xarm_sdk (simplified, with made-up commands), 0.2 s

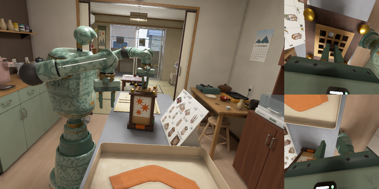R 419 -418 1120, 0 0 -100, -86 -51 0, 40. L 544 -32 1129, 1 0 -100, -100 -4 -1, 15. Base. Camera 669 -1091 1405, -12 95 -30, 99 15 7
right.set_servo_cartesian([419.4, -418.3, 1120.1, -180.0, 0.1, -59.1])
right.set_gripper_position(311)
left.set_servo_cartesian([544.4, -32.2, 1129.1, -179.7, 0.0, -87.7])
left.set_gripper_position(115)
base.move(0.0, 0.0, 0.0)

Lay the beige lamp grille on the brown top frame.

right.set_servo_cartesian([419.3, -418.3, 1120.2, -180.0, 0.1, -59.1])
left.set_servo_cartesian([544.9, -32.5, 1123.6, -179.7, 0.0, -87.7])
left.set_gripper_position(63)
base.move(0.0, 0.1, 0.0)
